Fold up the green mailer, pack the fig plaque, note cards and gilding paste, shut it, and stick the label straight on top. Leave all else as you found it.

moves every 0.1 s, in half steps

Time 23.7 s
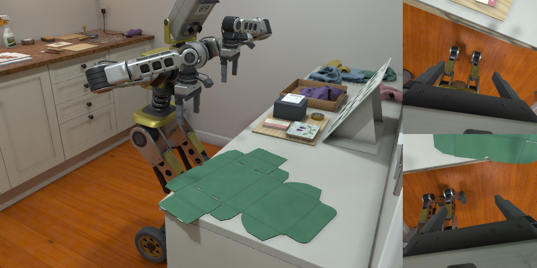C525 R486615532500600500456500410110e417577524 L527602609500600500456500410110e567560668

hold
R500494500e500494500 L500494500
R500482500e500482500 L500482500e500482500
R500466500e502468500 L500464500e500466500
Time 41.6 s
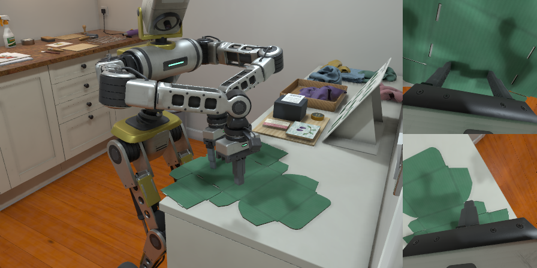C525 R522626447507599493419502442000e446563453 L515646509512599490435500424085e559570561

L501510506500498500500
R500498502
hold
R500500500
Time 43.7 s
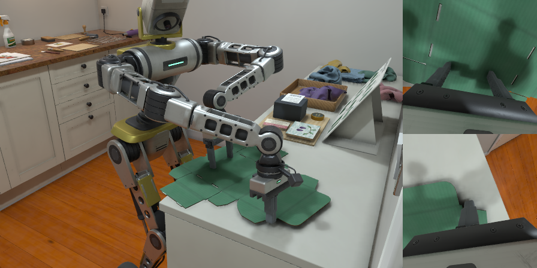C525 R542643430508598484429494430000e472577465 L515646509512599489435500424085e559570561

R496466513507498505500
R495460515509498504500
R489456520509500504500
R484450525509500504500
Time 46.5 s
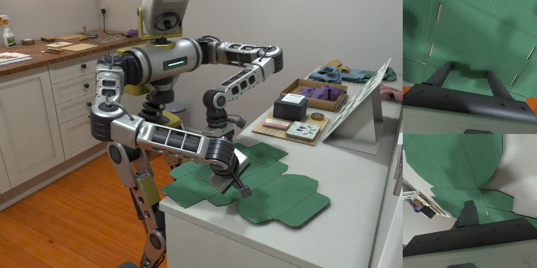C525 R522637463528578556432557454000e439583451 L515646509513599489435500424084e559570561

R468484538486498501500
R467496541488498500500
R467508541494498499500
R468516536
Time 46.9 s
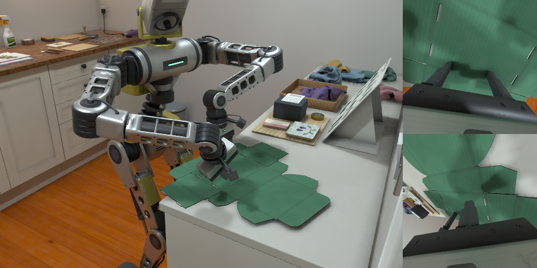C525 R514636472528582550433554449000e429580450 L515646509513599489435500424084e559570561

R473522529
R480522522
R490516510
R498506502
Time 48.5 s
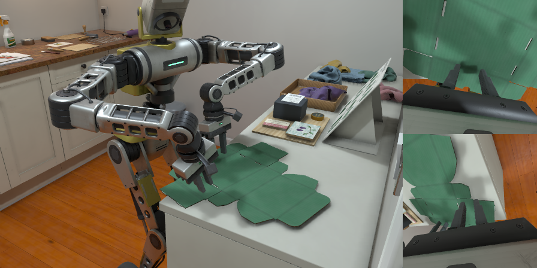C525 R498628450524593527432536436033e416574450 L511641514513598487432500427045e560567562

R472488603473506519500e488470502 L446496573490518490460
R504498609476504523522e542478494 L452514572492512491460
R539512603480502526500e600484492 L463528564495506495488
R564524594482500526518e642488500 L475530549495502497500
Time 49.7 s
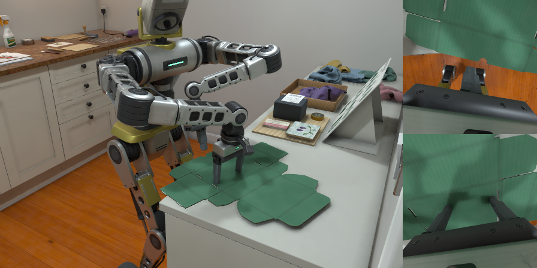C525 R518646486496600505426500433090e456575456 L500645531518596480426500433000e557569558

R498526500
hold
R498526500
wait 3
L504500497
hold
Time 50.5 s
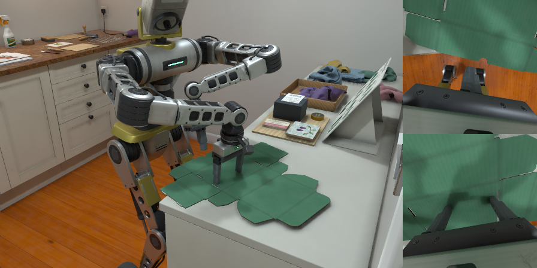C525 R518646486496600505426500433090e456575456 L500645531518596480426500433000e557569558

L504502497500500500500
hold
hold
R498522500502500502490 L503498495500500500512
R498506500 L508488486502502502500
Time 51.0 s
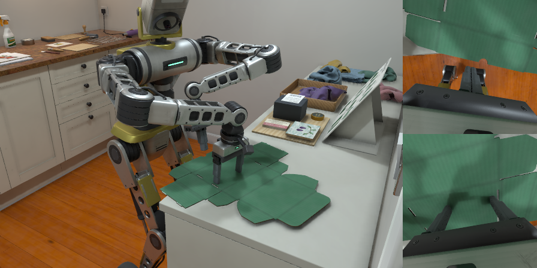C525 R518646486496600504426500433080e456575456 L501645531519596480426500433012e557569558

R501484494500500502474 L511476473505502503516
R512466457495502497500 L516470465505500505500
R528454418492502491478 L519470460505498505520
R534458398490500490500 L524478453505494505500
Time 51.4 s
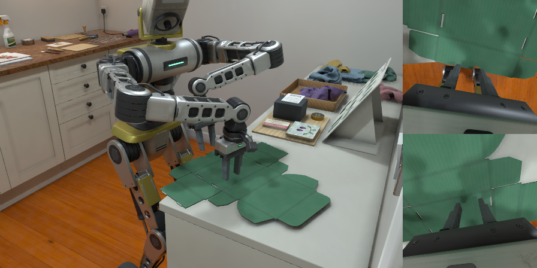C525 R521640477499600502425500434031e454572455 L504640524515597483426500433048e559565560

R538466395488500490489 L527488446505492505517
R544476396486500492500 L529500448503490504500
R548488396489498496490 L528508452503488504513
R550498397489496496500 L525514459503488504500
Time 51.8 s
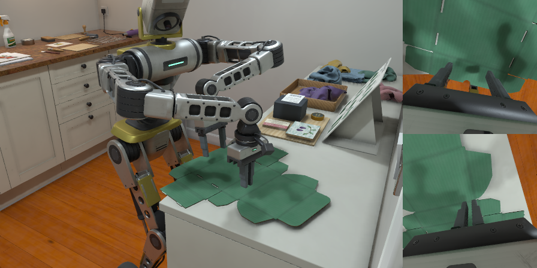C525 R530634455504600493426499433010e456571456 L510639513513598487431500427078e559565561

R551504399489496496490 L522516463503490504507
R549508403489496498500 L515520473502494502500
R547514412489496498500 L512520479502496502500
R537532434491496498500 L508520488
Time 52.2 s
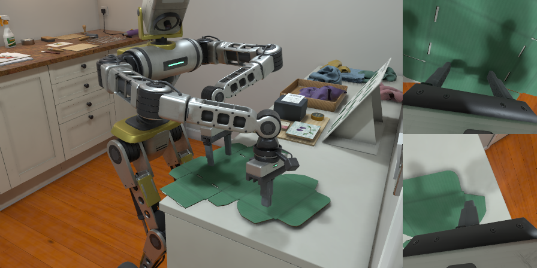C525 R540636434506599487427495431000e469574463 L514642507512599490435500424085e558569559

R525550459 L503520495
R514552479 L500520500
R505538495498500498500 L500520500
R500522502 L498520500
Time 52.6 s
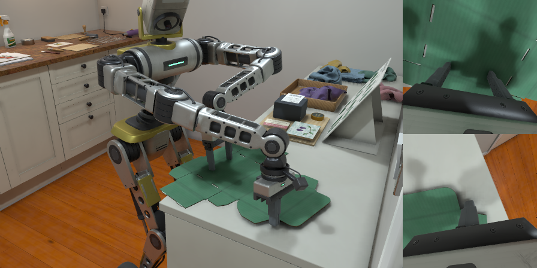C525 R543645428507599485428494431000e476580469 L514646506512599490435500424085e558570559

L498526500
L498528500
R502502498
hold
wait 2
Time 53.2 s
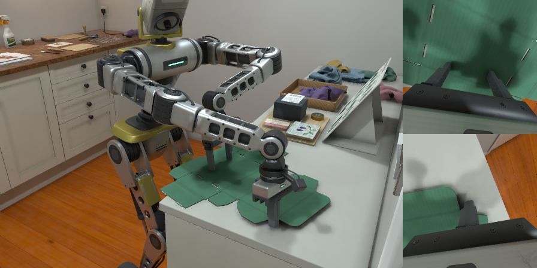C525 R543646429507598484428494431000e476580469 L514646506512599490435500424085e558571558

hold
R502502498
R504504497
hold
hold
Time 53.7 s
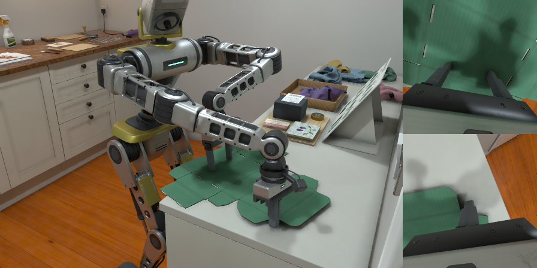C525 R544646429507598484428494431000e477581470 L514646506512599490435500424085e558571558

hold
R491502508
R483500515502498502500
R484494511
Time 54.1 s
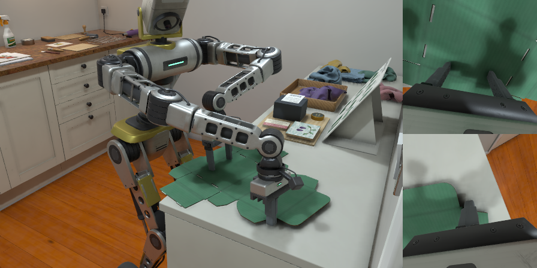C525 R542645430507598484428494430000e473580466 L514646506512599490435500424085e558571558

R490488510504500501500 L500528500500498500500
R492478510507500503500
R490466512507500505500
R487458517507500505500
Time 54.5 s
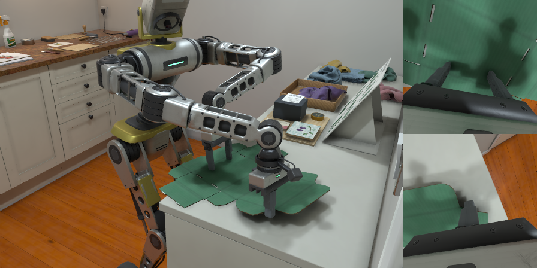C525 R541638431507599486428495431000e470576464 L514646506512599490435500424085e558571558

R484454521509498506500
R478450526509498506500
R474448533511498506500
R467454541521498504500
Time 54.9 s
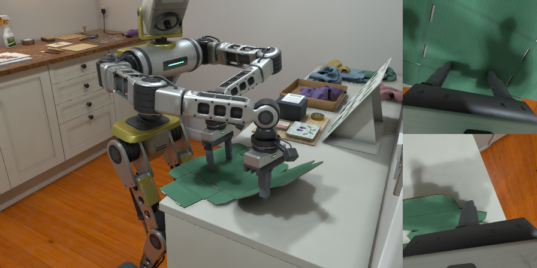C525 R536626436505600492428498430000e465570460 L514646506512599490435500424085e558571558

R462460546533498500500e457482477
R458464550540500495500e448490473
R458468550543500492500e442504474
R462480550547502491500e451512478
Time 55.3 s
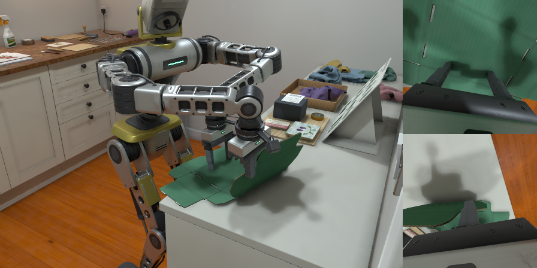C525 R528618447511597520429522433000e454568455 L514646506512599490435500424085e558570558

R468492549548504493500e454524484
R475504543548506493500e463530486
R480510536543506492500e470532489
R489510518528506495500 Le500512498
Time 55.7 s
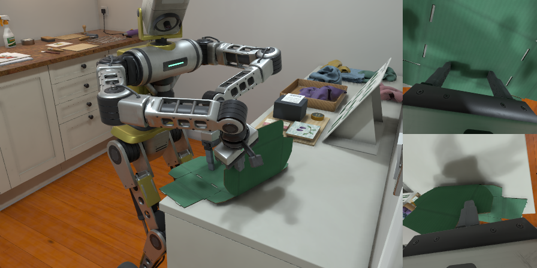C525 R522619455518586548428545447000e445573452 L514646506512599490435500424085e558571558

R497504505
hold
hold
hold
